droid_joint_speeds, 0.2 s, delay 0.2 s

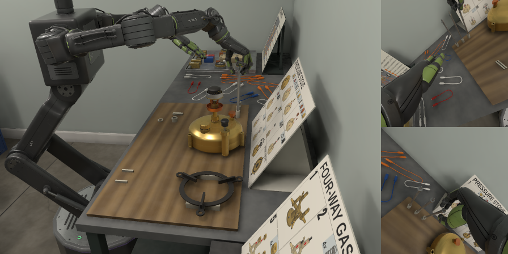R joints 101 22 -102 70 73 -63 56, 660 -107 205, 0 0 -100, 100 -3 0, 19, tips 16 31 123, 23 64 125, 6 66 124, -10 40 65, -21 39 58. L joints 79 49 -71 127 60 -87 62, 440 141 185, -4 1 -100, -98 20 4, 30, tips 55 -104 74, 27 -144 97, 5 -153 102, -18 -145 97, -40 -123 85. Torso joints 379. Base. Camera 492 -1297 601, -2 89 -46, 100 -1 -5

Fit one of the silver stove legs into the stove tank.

[0.00, 0.00, 0.00, 0.00, 0.00, 0.00, 0.00, 0.71, 0.000, 0.000, 0.000, 0.000, 0.000, 0.000, 0.000, 0.000, 0.000, 0.000, 0.000, 0.000, 0.000, 0.000, 0.000, 0.00, 0.00, 0.00, 0.00, 0.00, 0.00, 0.00, 0.69, 0.000, 0.000, 0.000, 0.000, 0.000, 0.000, 0.000, 0.000, 0.000, 0.000, 0.000, 0.000, 0.000, 0.000, 0.000, 0.000, 0.000, 0.000, 0.00]
